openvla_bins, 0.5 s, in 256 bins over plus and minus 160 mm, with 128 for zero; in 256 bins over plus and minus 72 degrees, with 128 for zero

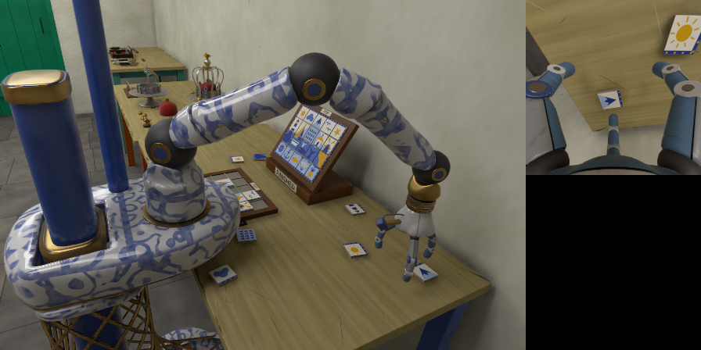R 353 205 851, -3 88 47, 27 -44 85, 119, tips 0 -67 146, 59 34 147, -57 33 147. Base. Camera 626, 4 -88 -47

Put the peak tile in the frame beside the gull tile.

182 125 143 136 120 103 150 128 137 128 116 121 128 140 121 128 128 128 128
